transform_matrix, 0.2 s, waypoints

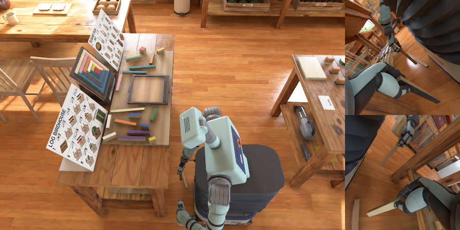R 336 -151 236, 3 1 -100, 56 83 2, 6, tips 14 29 104, 18 48 106, 5 49 105. L 335 125 258, 0 -12 -99, -20 97 -12, 4, tips 13 -31 104, 18 -49 106, 3 -45 105. Base. Camera 372 631 2048, 2 -60 -80, -100 -3 -1
right matrix: -0.831 0.555 0.030 0.336 0.556 0.831 0.008 -0.151 -0.020 0.023 -1.000 0.236; gripper: 0.006; thumb: 0.014 0.029 0.104; index: 0.018 0.048 0.106; middle: 0.005 0.049 0.105
left matrix: -0.980 -0.197 0.004 0.335 -0.196 0.973 -0.123 0.125 0.020 -0.121 -0.992 0.258; gripper: 0.004; thumb: 0.013 -0.031 0.104; index: 0.018 -0.049 0.106; middle: 0.003 -0.045 0.105
base: 0.000 0.000 0.000

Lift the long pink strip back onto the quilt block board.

right matrix: -0.935 0.354 0.030 0.333 0.355 0.934 0.033 -0.140 -0.017 0.042 -0.999 0.237; gripper: 0.000; thumb: 0.019 0.067 0.080; index: 0.016 0.020 0.090; middle: 0.004 0.036 0.098
left matrix: -0.973 -0.230 0.013 0.333 -0.230 0.963 -0.141 0.121 0.020 -0.140 -0.990 0.248; gripper: 0.000; thumb: 0.021 -0.062 0.087; index: 0.016 -0.018 0.086; middle: 0.003 -0.044 0.104
